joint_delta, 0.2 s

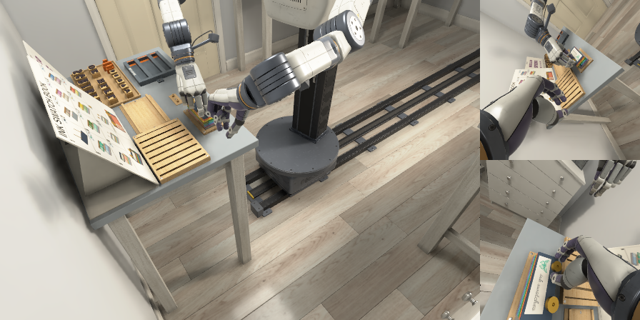R joints 83 18 -90 77 87 -50 -5, 615 51 875, 0 0 -100, 46 89 0, 32, tips 15 23 124, 24 70 126, 6 70 126, -10 40 66, -22 39 59. L joints 81 24 -34 27 85 -100 -106, 710 275 977, 28 -17 -95, 23 97 -11, 13, tips 15 -33 125, 24 -60 125, 7 -61 126, -10 -40 66, -21 -39 60. Torso joints 627. Base. Camera 1077 716 1467, -46 -51 -72, -69 72 -6

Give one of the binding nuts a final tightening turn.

R469463563391640409172500t500499500i500500500m500501500r500500500l500500500 L500500500499500500499501t500500500r500500500l500500500 B500500500
